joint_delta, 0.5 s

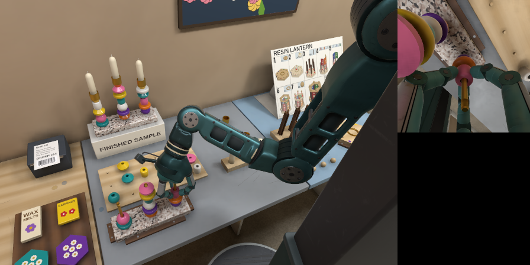R joints -68 3 107 36 -92 120, 149 335 99, 1 -1 -100, 71 -70 1, 21, tips 0 -18 151, 17 10 151, -16 9 151. Torso joints 778. Base. Camera -283 315 730, 73 -7 -68, -7 -100 3

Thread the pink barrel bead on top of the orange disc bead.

R500505522501479515506t500496500i503502501m497502501 B500500500
